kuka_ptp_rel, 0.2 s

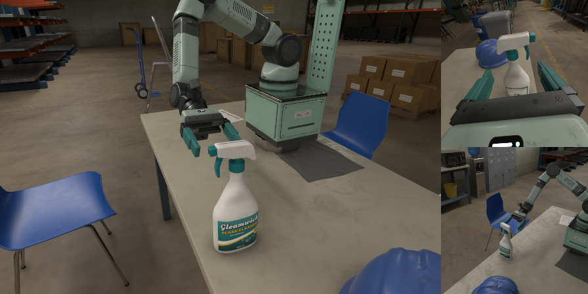R joints 3 56 30 109 89 48 14, 415 343 226, -5 96 -27, 100 7 7, 94. Camera 608 828 481, -34 -83 -45, -92 39 -1

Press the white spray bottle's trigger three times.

PTP_REL {A1 0.57, A2 2.49, A3 1.52, A4 0.53, A5 5.96, A6 0.29, A7 -3.01}
